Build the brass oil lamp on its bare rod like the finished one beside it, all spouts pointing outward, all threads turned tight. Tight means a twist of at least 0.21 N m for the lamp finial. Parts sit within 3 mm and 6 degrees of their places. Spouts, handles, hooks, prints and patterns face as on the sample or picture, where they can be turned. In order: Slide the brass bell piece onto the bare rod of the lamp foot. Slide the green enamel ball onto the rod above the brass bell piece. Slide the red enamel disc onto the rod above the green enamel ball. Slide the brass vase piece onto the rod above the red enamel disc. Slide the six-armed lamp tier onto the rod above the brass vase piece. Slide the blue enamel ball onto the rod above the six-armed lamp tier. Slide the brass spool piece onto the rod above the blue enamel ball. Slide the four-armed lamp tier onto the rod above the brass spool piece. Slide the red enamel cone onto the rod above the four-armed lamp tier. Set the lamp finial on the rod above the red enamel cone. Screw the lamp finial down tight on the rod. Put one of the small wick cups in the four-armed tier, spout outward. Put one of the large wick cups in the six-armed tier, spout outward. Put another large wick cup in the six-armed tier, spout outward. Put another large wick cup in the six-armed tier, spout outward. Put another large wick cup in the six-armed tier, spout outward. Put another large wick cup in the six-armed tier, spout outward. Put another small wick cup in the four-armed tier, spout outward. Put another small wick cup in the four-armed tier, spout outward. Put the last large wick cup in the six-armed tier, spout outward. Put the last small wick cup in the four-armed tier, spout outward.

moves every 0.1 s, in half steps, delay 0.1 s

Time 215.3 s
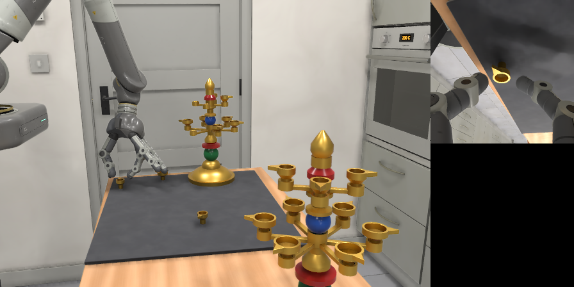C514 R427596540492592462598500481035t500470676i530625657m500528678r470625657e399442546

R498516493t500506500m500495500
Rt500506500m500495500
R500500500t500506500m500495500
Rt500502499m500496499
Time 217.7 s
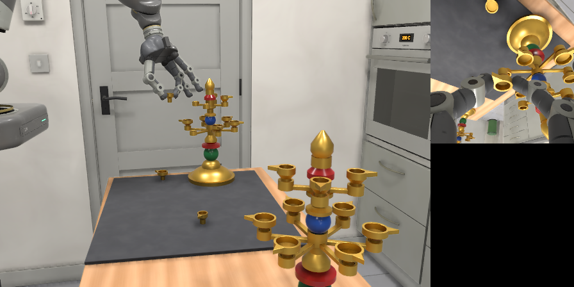C514 R468536561525592471574501567020t500478676i530595676m500521678r470595676e379428531

R580488497501492498500
R556508497
R529520496
R510516497
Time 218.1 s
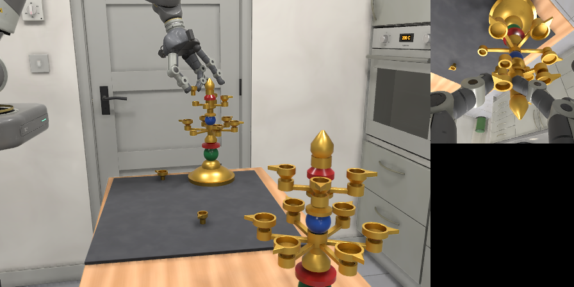C514 R482534560527592472571500570020t500478676i530595676m500521678r470595676e386431533

hold
hold
hold
R497504501500502500500
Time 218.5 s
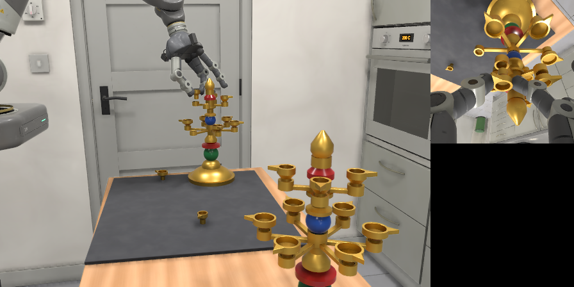C514 R484536560528592472571500570020t500478676i530595676m500521678r470595676e387432533

R495508502500504500500
R497512501500504500500
R498512499
R498512499
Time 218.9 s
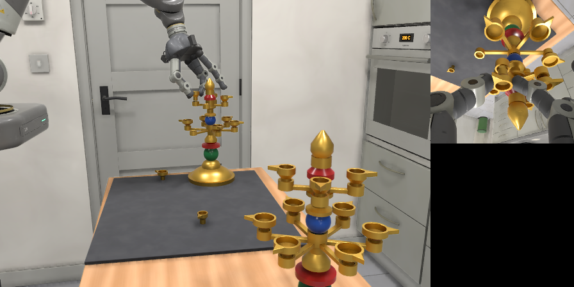C514 R483538560527592472573500569020t500478676i530595676m500521678r470595676e388432534

R500510500
R500506500
hold
hold
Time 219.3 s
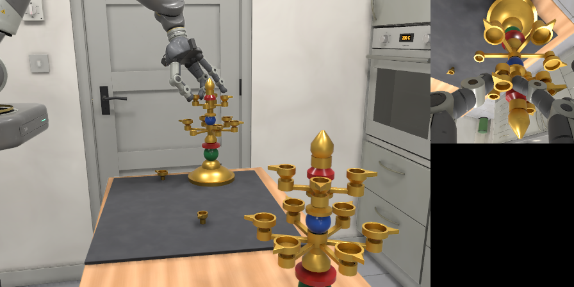C514 R483540560527592472573500569020t500478676i530595676m500521678r470595676e388432534

hold
R500500500t500504499m500493498
Rt500501500m500499500
R500502500t500498500m500501500
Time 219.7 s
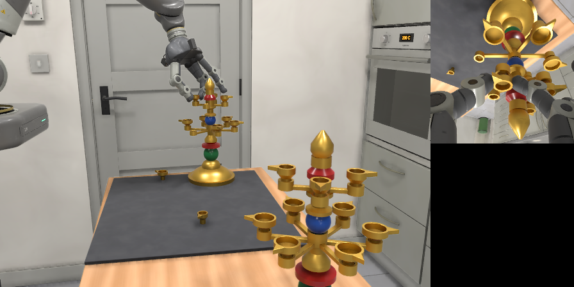C514 R483540560527592472573500569021t500478676i530595676m500522679r470595676e388432534

Rt500497500m500503500
R500500500t500496500m500504500
Rt500493500i500509496m500505500r500508496
R500498500t500495500i500519490m500503500r500516491
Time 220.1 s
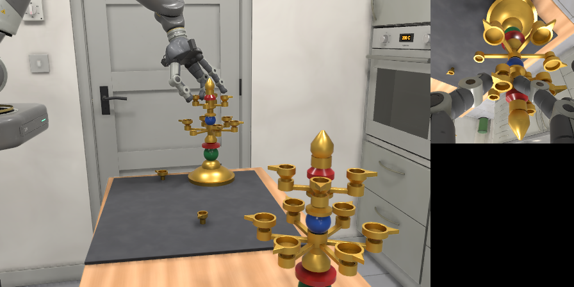C514 R483540560527592472573500569030t500473676i530597675m500526679r470597675e388432534

R498482499i500520488m500501499r500517490
R494466500500496500500t500498499i500516489m500501499r500516490
R469478508501478503500t500495500i500512491m500505500r500512491
R439506516504460506500t500495500i500509493m500505500r500510492
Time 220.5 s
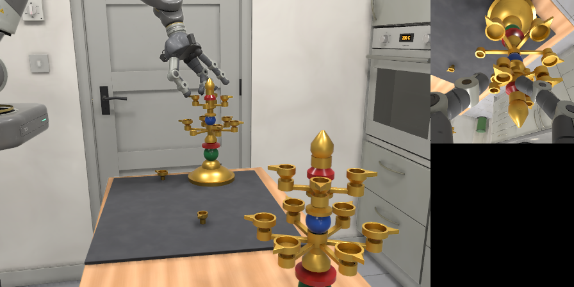C514 R482536561528592473570500571035t500470676i530617663m500528678r470616664e386431533

R423534519505464508500t500496500r500507494
R422554516505476508500i500502498
R435576504505484508500
R449590488504488508500
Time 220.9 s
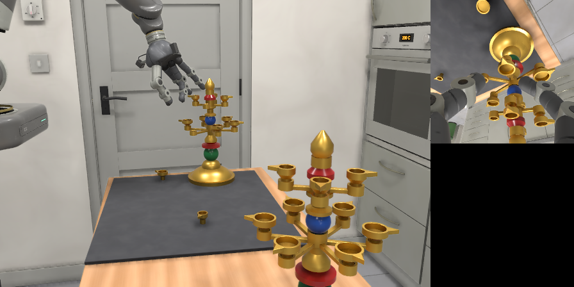C514 R464547565528595484550500587044t500465676i530623659m500532678r470624657e377427529

R459596479504486506500i500503497
R466598477502482505500
R470600478502480505500
R475602480503478503500
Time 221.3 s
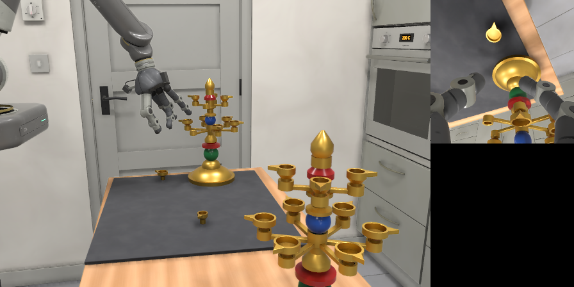C514 R456569560526596489538500592044t500465676i530622659m500532678r470624657e384429530

R482600480501478503500
R488594485501478503500
R497572490502482501500
R503548492502486501500
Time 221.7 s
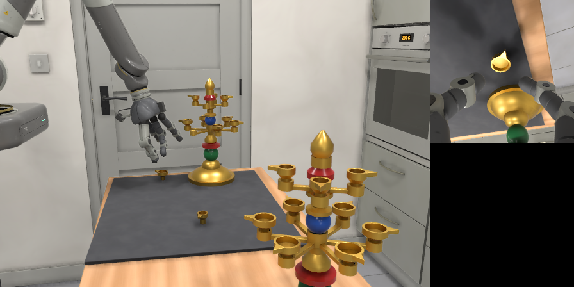C514 R453590557525597494523500597044t500465676i530622659m500532678r470624657e395436537

R501522496
R501506498500498500500
R500500500
hold
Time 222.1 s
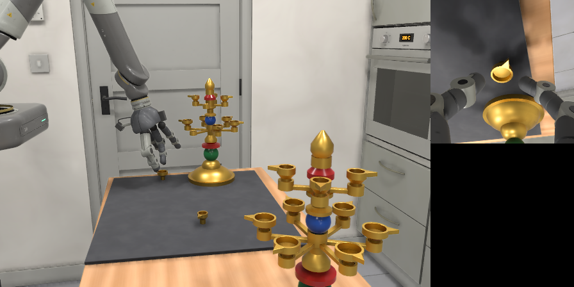C514 R454593556525597495520500598044t500465676i530622659m500532678r470624657e397438538

R500502500
R504514499
R509526499t500504500i500502498m500497500
R509532499t500505500m500495500
R507530498t500505500m500495500
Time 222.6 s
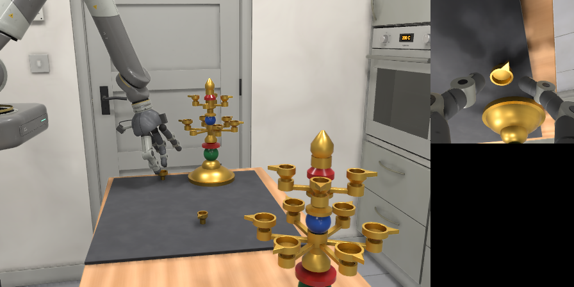C514 R455597556525597495520500598041t500467676i530622659m500531678r470624657e400441541

R504516499t500505500i500503497m500495500
Rt500505500m500495500
R500500500t500505500m500495500
Rt500501499m500498499
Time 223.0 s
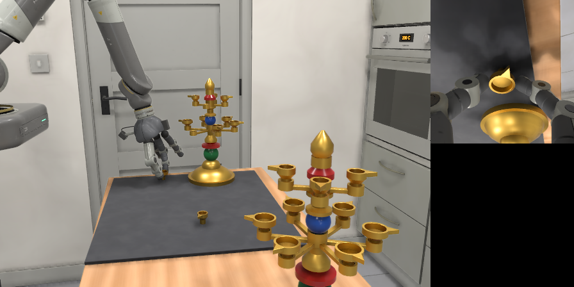C514 R456600556525597495520500598031t500472676i530621660m500526678r470624657e401443543

R500498500t500504499i500502498m500494498r500498502
R498488499500496500500t500506497i500498502m500489496r500494505
R494472498500490500500t500508497i500494505m500488496r500493506
R500452489500478500500i500492506r500492506
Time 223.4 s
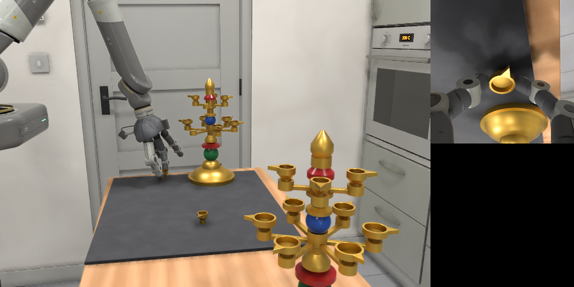C514 R455598556525597496517500598029t500473676i530619662m500525678r470620660e400440540

R506438477500468500500i500492506r500492506e473462422
R516436468500466500500t500507498i500494504r500492506e469466421
R521440467500466500500i500494504r500492505e472474424
R522446468500468500500i500495503r500492505e475478429
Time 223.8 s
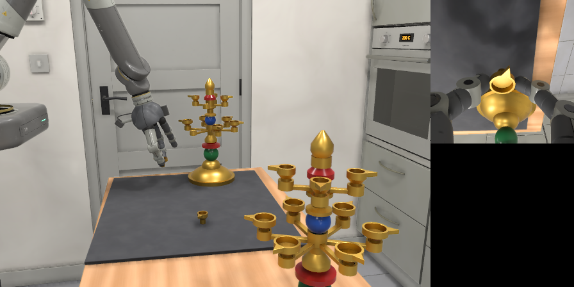C514 R457585551526597501494500600029t500473675i530610669m500525678r470611667e393433524

R519450471500470500500i500495503r500492505e477484434
R515454476500470500500i500496503r500492505e479488441
R515456478502470501500i500495502r500492504e479490448
R518454481502468501500i500498501e480492450
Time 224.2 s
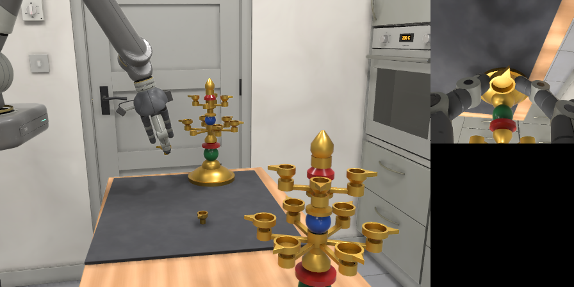C514 R461575546525596506474500597029t500473675i530605672m500525678r470603673e389430513

R521452484499462502500e484496451
R524448487499458502500i500497501r500497501
R538446490500454500500
R555446490500448500500
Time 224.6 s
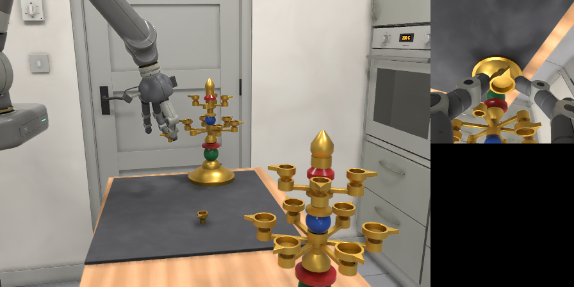C514 R466563542521597514444500583029t500473675i530601674m500525678r470596676e385429501

R564456494500446500500i500496502
R565472498500446500500
R549490505500456500500
R533504510500472500500
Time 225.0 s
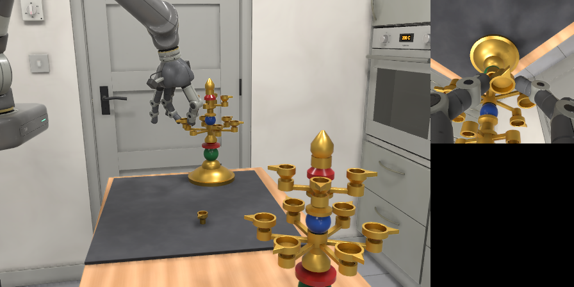C514 R479554541514597521416500555029t500473675i530596676m500525678r470595676e394436490

R516508510501486498500
R504504506501494498500
hold
hold
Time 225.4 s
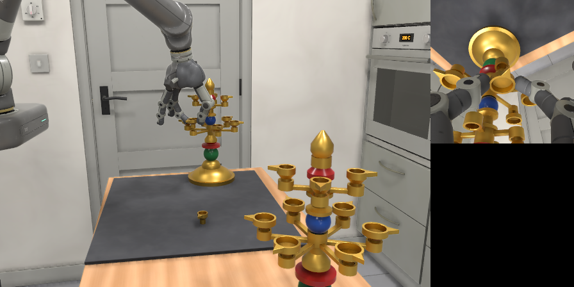C514 R482555543512597523411500545029t500473675i530596676m500525678r470595676e398438489

R499504497500504500500
R499508497500508500500
R501510498
R500512500
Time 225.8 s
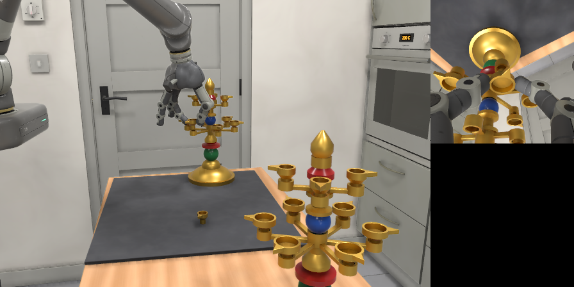C514 R482557543513597523413500549029t500473675i530596676m500525678r470595676e398438489

R500512500
R500510500
R500506500
hold
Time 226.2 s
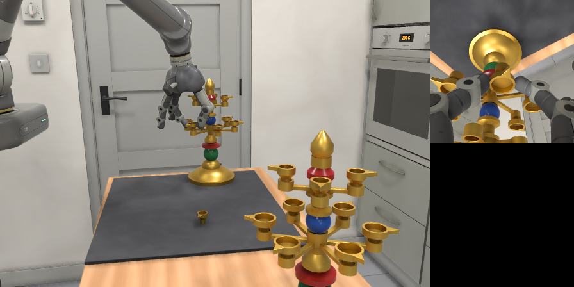C514 R482559543513597523413500549029t500473675i530596676m500525678r470595676e399439489

hold
hold
R500502500t500504499m500494498
Rt500499500m500499500
Rt500498500m500501500
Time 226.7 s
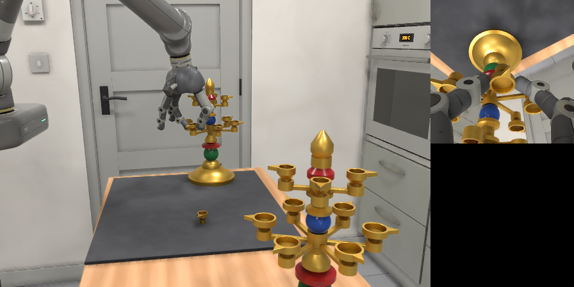C514 R482559543513597523413500549030t500473675i530596676m500526678r470595676e399439489

Rt500497500m500503500
Rt500497500m500504500
Rt500497500
R498498499i500507497m500503500r500507497
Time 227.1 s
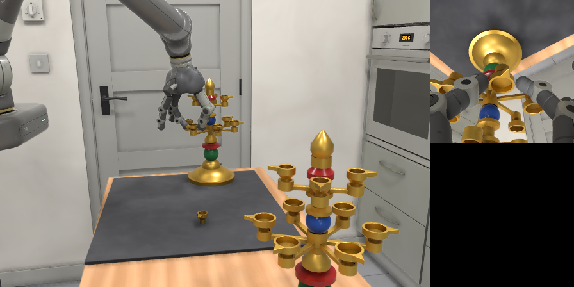C514 R482559543513597523413500549036t500470676i530596676m500529678r470595676e399439489

R496484499t500498500i500517490r500516491
R494470493t500499500i500527481m500499500r500528481
R483476464497504501500t500503500i500520485m500494499r500521485
R472496430494506504500t500502500i500513490m500498500r500514490
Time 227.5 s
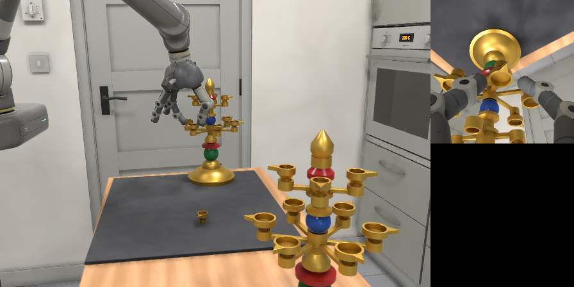C514 R481555541513597522413500549039t500468676i530616663m500530678r470616664e397438489

R479518411492508505500t500505499i500503498m500493498r500504498
R492532405491508507500t500500501i500502498m500501500r500502499
R502540407491512507500m500502501
R506542408489516507500t500498500
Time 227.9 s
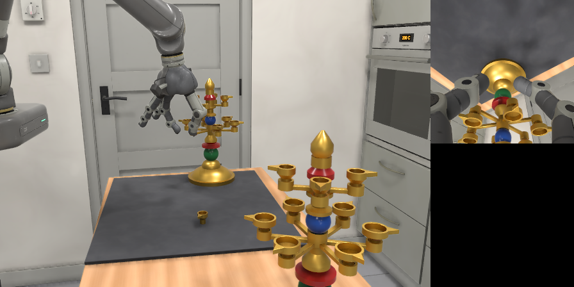C514 R477561519509598515417499556034t500470676i530624657m500527677r470625657e393437485

R511542410489518507500t500499500
R517544413489520507500
R525546413491520507500
R529550415493520506500
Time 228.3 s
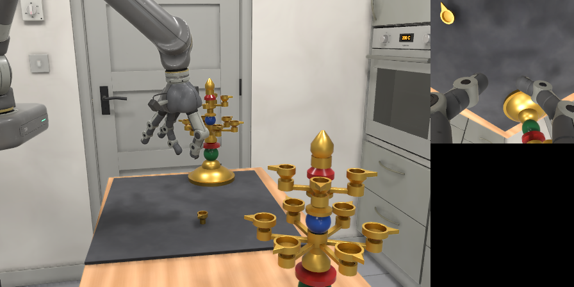C514 R481571499505600507426499567036t500469676i530625657m500528678r470624658e399443480

R532552418494520504500
R533556421492520504500
R531558428494520504500
R528560440494518504500
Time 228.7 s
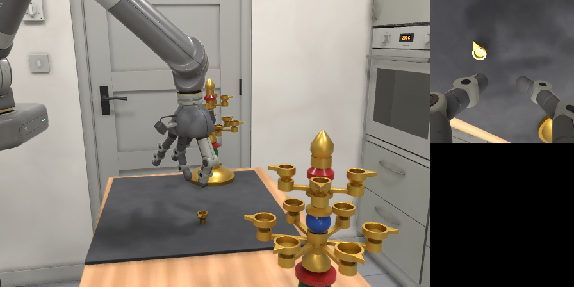C514 R488583481502600503437499578036t500469676i530625657m500528678r470624658e409453475

R520552458495516502500
R509538480496512501500
R502520494498506499500
hold
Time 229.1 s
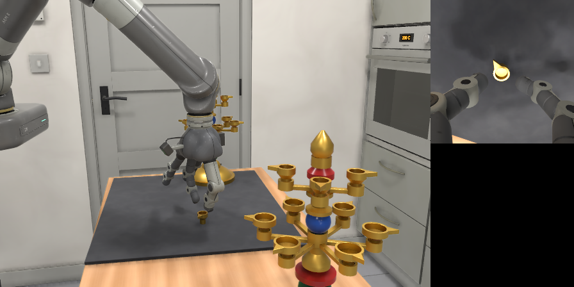C514 R490592475500600500445500583036t500469676i530625657m500528678r470624658e415460473

R501500498
hold
hold
R499514502
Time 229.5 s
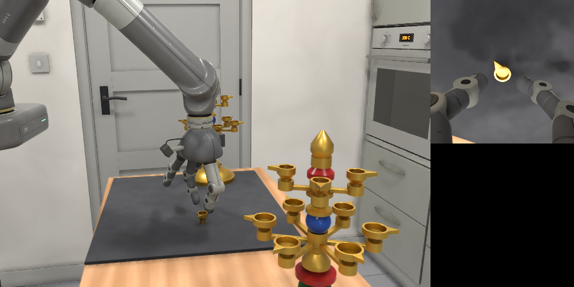C514 R491592475500600500445500583036t500469676i530625657m500528678r470624658e415460473

R499528502t500504500m500496500
R499534502t500505500m500495500
R502530501500502500500t500505500m500495500
R499518502t500505500m500495500
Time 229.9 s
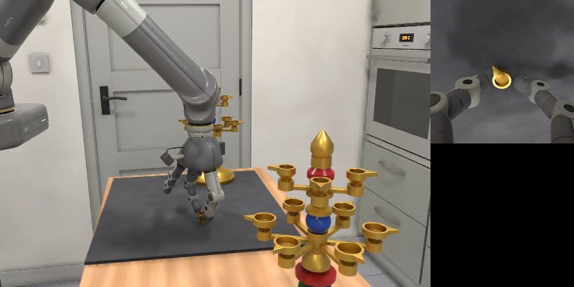C514 R491599475500600500445500584028t500473676i530625657m500524678r470624658e417464473

Rt500505500m500495500
R500500500t500505500m500495500
Rt500501500i500500501m500497499
R500498500t500503498i500498502m500493497r500499501
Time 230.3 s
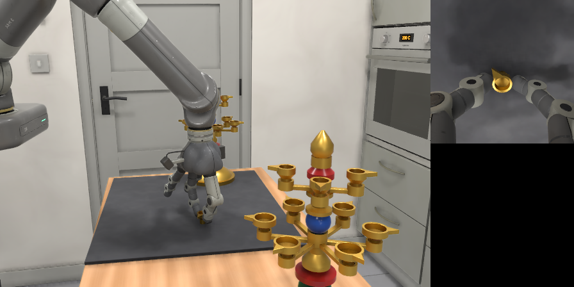C514 R491600476500600500445500584022t500476676i530625656m500522679r470624658e418464473

R499484502500498500500t500506497i500493506m500488495r500495504
R498468506500494500500t500508497i500493506r500491508
R496446522500490500500i500492506m500489496
R494432540500486500500i500492506r500492506
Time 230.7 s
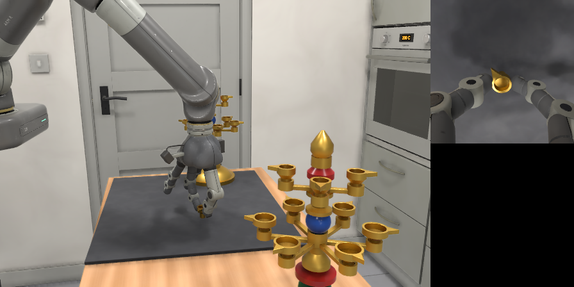C514 R490593478500600501442500581020t500476675i530618663m500520678r470616664e415460474

R489426558500486500500i500492506r500492506
R485428569499486502500i500492505r500492505
R486430574499486502500i500492505r500494504
R486432578500488500500i500492505
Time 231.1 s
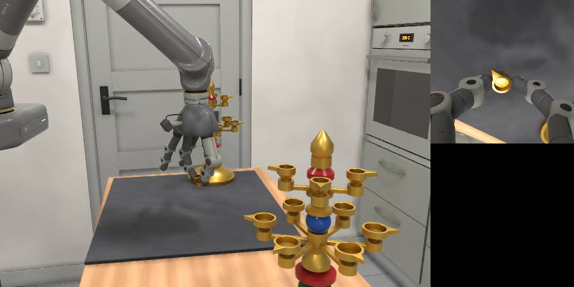C514 R488577492500600500433500574020t500476675i530607670m500520678r470607671e408449482

R482434579500490500500i500492505r500496502
R481434576501490503500i500492504r500497502
R481432574501492503500
R481430570500494500500i500496502r500497501
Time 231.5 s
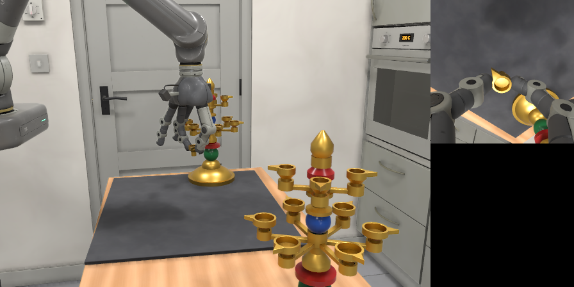C514 R484562509500600500428500569020t500476675i530598675m500520678r470604673e402441490

R480424567i500497501r500499500
R479420563
R491420560501502503500i500498501r500497501
R503422561501504503500
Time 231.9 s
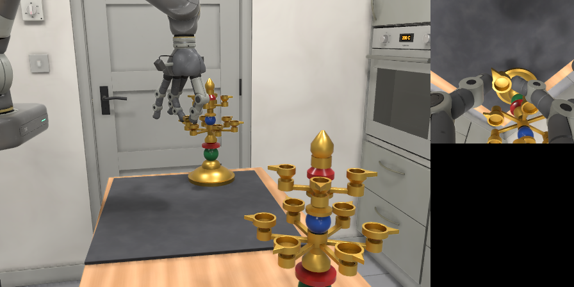C514 R480545523501600500427501568020t500476675i530595676m500520678r470602673e394434498

R523428564501506503500r500495502
R539442569r500495502
R549468571500502500500
R551494570
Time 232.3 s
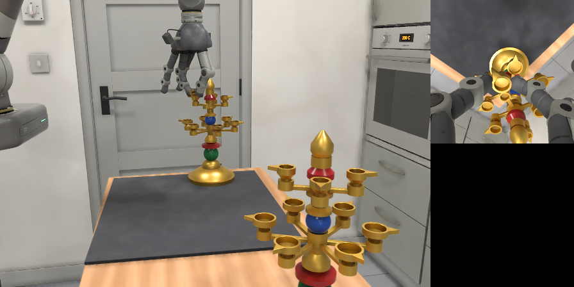C514 R487532538500600500429500571020t500476675i530595676m500520678r470595676e399436503

R536514552
R518526528
R505518508
hold
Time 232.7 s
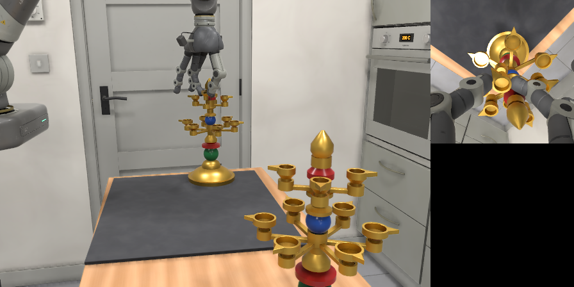C514 R492536546500600500429500571020t500476675i530595676m500520678r470595676e406441506

R500500500
hold
hold
R501504498500502500500
R499510497500504500500
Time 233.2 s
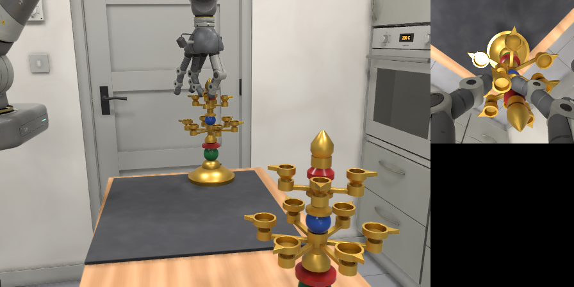C514 R492536546500600500430500571020t500476675i530595676m500520678r470595676e406441506

R498512499
R500510500
R500510500
R500512500
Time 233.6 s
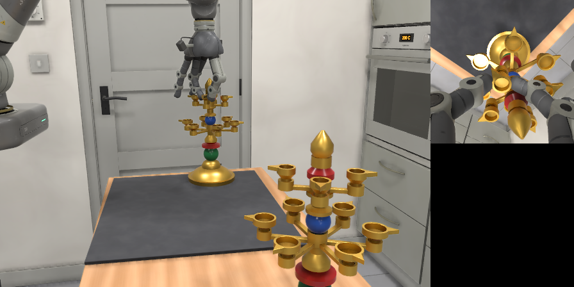C514 R492539546500600500431500572020t500476675i530595676m500520678r470595676e407441506

hold
hold
hold
R500500500t500504499m500494498
R501502498t500501500m500499500
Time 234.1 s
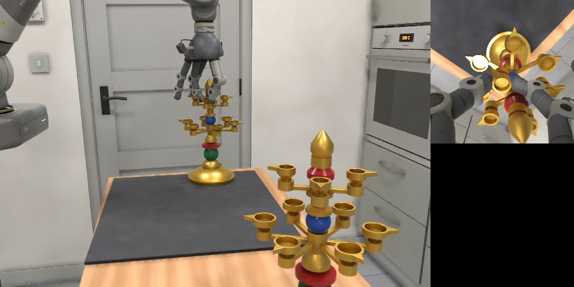C514 R492540546500600500431500572020t500476675i530595676m500520678r470595676e407441506

Rt500499500m500501500
Rt500497500m500502500
Rt500496500m500503500
Rt500496500m500504500
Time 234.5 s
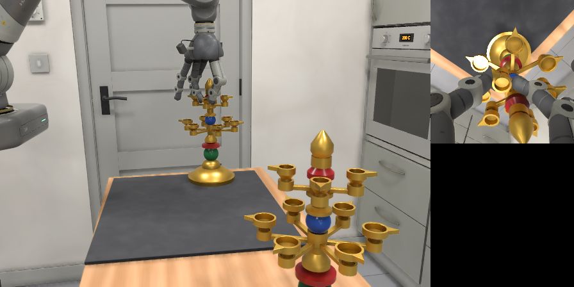C514 R492540546500600500431500572026t500474676i530595676m500523678r470595676e407441505

R500498500i500509496m500504500r500509496
R500486500i500517491r500517491
R500468500t500498500i500522486m500503500r500517490
R495444502t500489500i500518487m500511500r500516489
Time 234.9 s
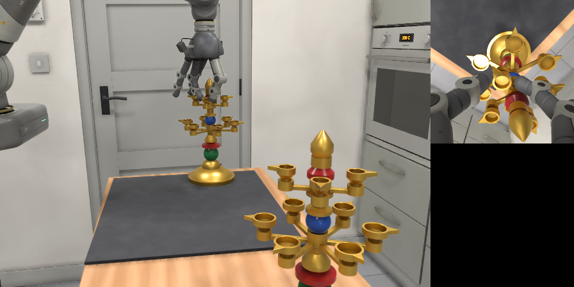C514 R492537546500600500430500572033t500471676i530610668m500527678r470609669e406441506

R492424505500498500500t500481500i500513490m500519500r500514489
R489414517500496500500i500508494r500511492
R491414531500496500500
R495418537i500502498r500503498
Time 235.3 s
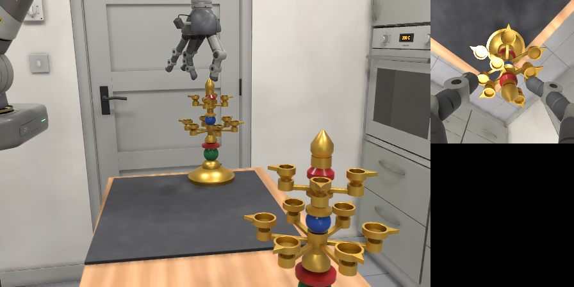C514 R491521548500600500429500570065t500455676i530623658m500544678r470623658e402438507

R500426534499502502500t500498500
R502444524499504502500
R501466515500504500500
R499484508
